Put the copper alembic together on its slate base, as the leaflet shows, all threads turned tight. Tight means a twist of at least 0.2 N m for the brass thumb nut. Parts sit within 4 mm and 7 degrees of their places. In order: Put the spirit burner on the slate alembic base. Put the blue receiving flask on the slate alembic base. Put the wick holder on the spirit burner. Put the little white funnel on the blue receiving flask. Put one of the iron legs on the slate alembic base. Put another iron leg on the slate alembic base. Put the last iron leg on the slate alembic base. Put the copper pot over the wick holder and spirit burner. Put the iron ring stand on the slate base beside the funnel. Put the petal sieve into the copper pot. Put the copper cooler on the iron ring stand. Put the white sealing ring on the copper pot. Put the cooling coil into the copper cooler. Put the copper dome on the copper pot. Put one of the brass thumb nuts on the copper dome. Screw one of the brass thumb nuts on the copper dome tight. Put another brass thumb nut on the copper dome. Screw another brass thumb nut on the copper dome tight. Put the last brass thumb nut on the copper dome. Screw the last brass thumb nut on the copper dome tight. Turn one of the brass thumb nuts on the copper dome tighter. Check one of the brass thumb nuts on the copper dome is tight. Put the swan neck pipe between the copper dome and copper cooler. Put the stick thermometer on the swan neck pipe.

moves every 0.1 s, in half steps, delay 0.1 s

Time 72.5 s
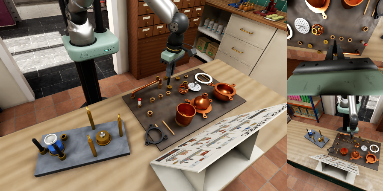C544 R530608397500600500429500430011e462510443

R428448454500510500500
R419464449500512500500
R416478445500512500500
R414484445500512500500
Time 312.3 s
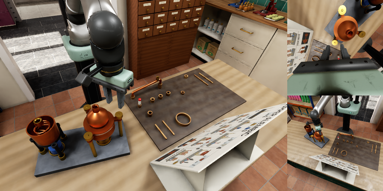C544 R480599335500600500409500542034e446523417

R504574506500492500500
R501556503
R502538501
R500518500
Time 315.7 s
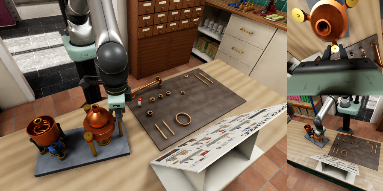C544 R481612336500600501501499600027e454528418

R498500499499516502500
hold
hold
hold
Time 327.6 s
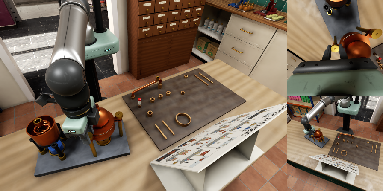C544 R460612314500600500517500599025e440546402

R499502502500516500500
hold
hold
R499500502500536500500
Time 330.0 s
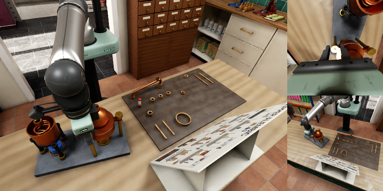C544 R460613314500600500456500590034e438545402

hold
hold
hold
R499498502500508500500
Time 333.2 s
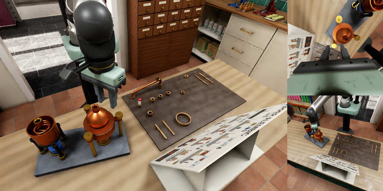C544 R476589331500600500408500540034e445523416

R524526522500458500500
R519554518500464500500
R514574514502472501500
R507580509500484500500
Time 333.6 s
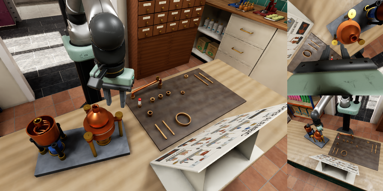C544 R481600335500600500401500513034e446523417

R503572503500494500500
R502552501500498500500
R500532500
R500512500
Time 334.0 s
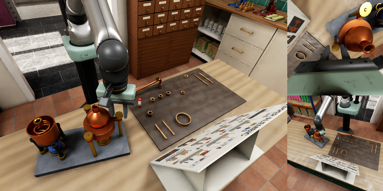C544 R481612336500600500400500509034e448526416

R500502500
hold
hold
R500498500500500500466
hold
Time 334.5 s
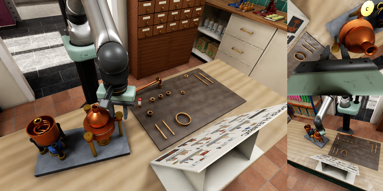C544 R481612336500600500400500509032e448526415

hold
hold
R503500499500516500500
R503500499500544500500
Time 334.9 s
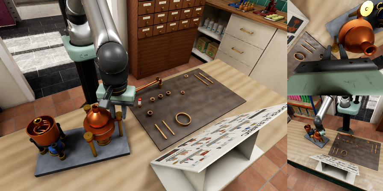C544 R481612336500600500401500515026e448526415

R502500501500562500500
R502500501500566500500
R502500501500552500500
R502500501500526500500
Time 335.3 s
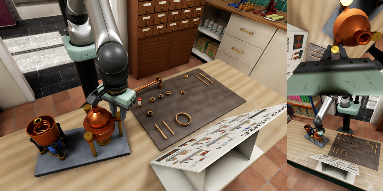C544 R481612336500600500415500552026e450527416

hold
hold
R502500501499534497500
R502500501499562497500
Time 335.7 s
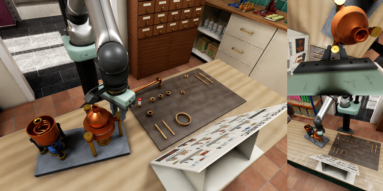C544 R481612336500600500424500565027e451527417

R503500499500546500500
R501500498
hold
hold
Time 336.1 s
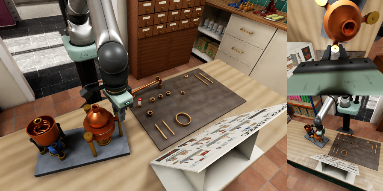C544 R481612336500600500439500579026e452527417

R501500498500534500500
R501500498500562500500
R502500501500542500500
hold
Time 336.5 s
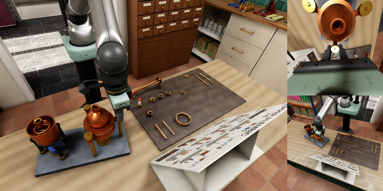C544 R481612336500600500464500593025e454528418

R502500501498504499500
hold
hold
R502500501500534500500
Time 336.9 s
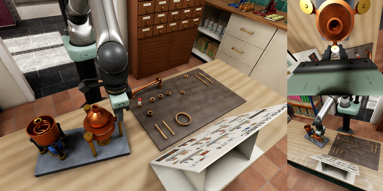C544 R481612336500600500465500594025e454527418

R502500501500562500500
R500500500500546500500
hold
hold
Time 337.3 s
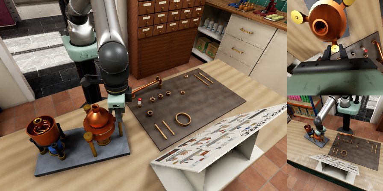C544 R481612336500600500494500600026e456528419

R498500499500534500500
R498500499500562500500
R500500500500544500500
R500500500
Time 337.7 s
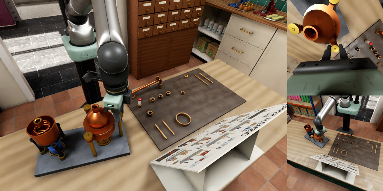C544 R481612336500600500522500598026e457529419

hold
R500500500500500500500
R500500500500500500510
R500500500500500500509
hold
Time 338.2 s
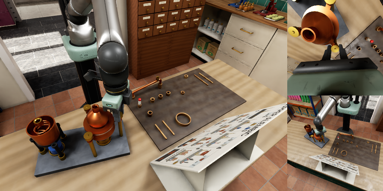C544 R481612336500600500524500597035e457529419

hold
R500500500500494500500
R500500500500460500500
R500500500500426500500
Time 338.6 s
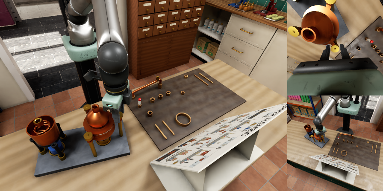C544 R481612336500600500523500597034e457529419

R498500499500414500500
R500500500500412500500
R500500500500410500500
R500500500500416500500
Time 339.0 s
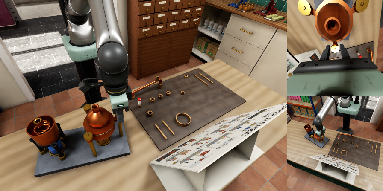C544 R481612336500600500454500589034e453527418

R500500500500448500500
hold
R500500500500498500500
hold
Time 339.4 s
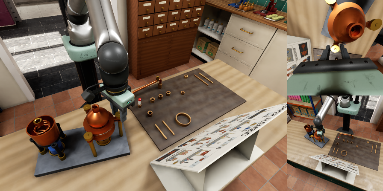C544 R481612336500600500428500569034e451527417

R500500500500500500466
hold
hold
hold
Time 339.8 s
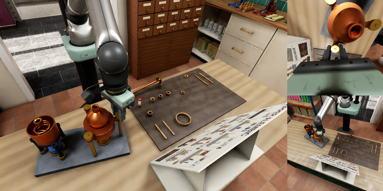C544 R481612336500600500428500569026e451527417

R501500498500508500500
R501500498500546500500
R502500501500578500500
R502500501500556500500
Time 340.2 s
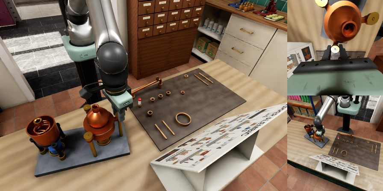C544 R481612336500600500453500588025e453527418

R501500498500520500500
hold
hold
R500500500498502499510
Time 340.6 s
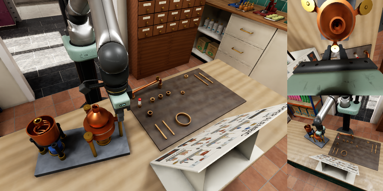C544 R481612336500600500460500592024e454528418

hold
R500500500500500500500
hold
R500496500
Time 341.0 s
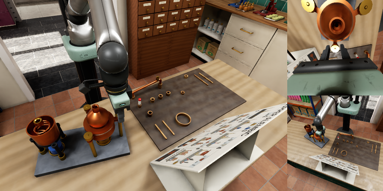C544 R481612336500600500461500592034e453527418

R500480500
R499460497
R495438496500498500500
R492424493500494500500
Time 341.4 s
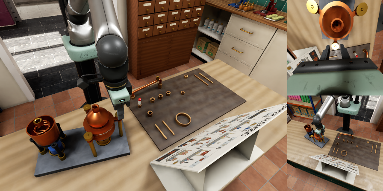C544 R481604335500600500460500592034e452525419

R484422485500486500500
R475434477500478500500
R471454471500472500500
R469476469500472500500
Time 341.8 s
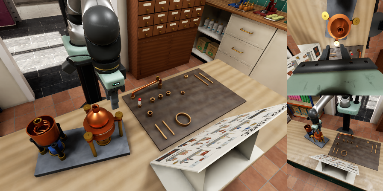C544 R476589331500600499446501584034e447524417

R469492469502472501500
R469500469502470501500
R468504468500470500500
R468506468498472499500
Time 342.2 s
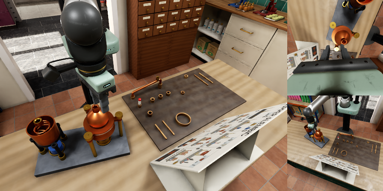C544 R470588324500600500430500572034e444529412

R469512469500472500500
R469522469500472500500
R472546472500474500500
R477564476500476500500
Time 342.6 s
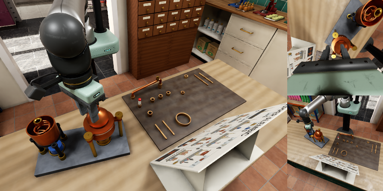C544 R462594317500600500415500553034e438539404

R483576483500484500500
R491576490500492500500
R497558497
R499542497
